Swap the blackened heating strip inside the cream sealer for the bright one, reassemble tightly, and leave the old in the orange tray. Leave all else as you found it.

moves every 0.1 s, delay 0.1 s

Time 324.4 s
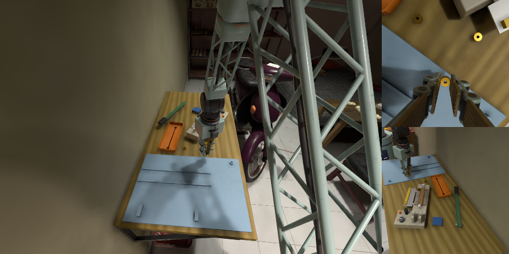C542 R522668388500600500587500549020e532476341

R488484541501458500500
R488488539501459500500
R489490538501459500500
R489491538501459501500
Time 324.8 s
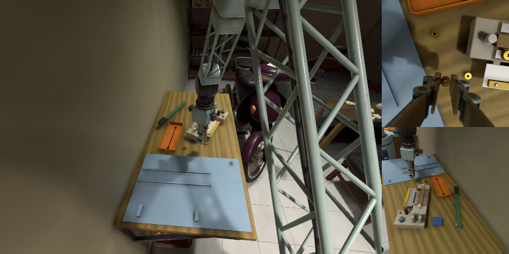C542 R517661404500600499543501590020e531477343

R489491539502459501500
R489493539502459501500
R488494538502460501500
R488496540502459501500
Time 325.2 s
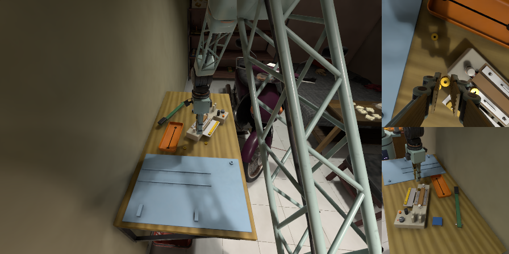C542 R512657421500600499482501598020e529482348

R488498542502458500500
R489503539501459500500
R490507534502461501500
R493510523502463501500
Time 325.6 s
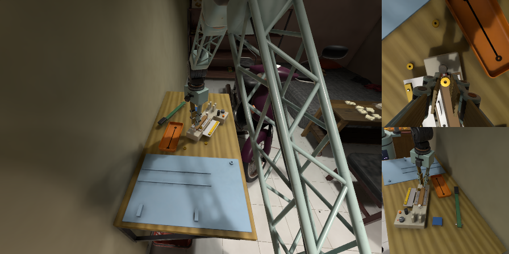C542 R507656438501600498429502570020e527491356

R497510511502466501500
R499507503502478501500
hold
R500499500501499500500
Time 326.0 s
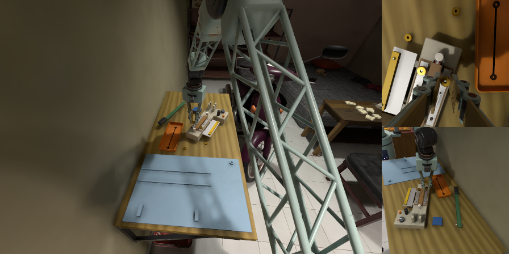C542 R505660444500600499405500531020e526496360

R500500500
hold
hold
R500502500
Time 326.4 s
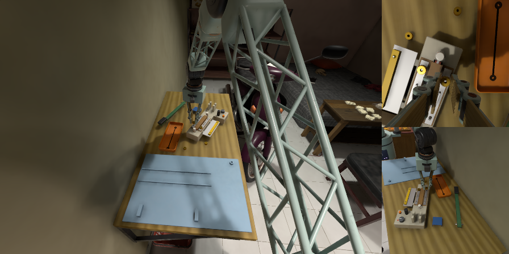C542 R505660444500600500404500530020e526495359

R500505500
R500507500
R500507500
R500507499
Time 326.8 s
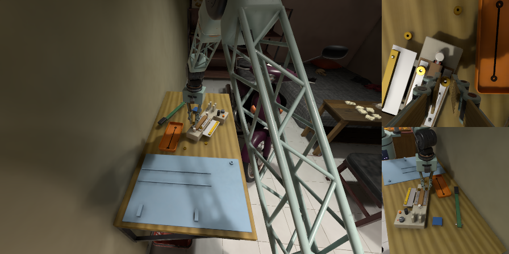C542 R505662444500600500405500530020e525496360

R500506499
R500504500
R500503500500501500500
R500502500500514500500
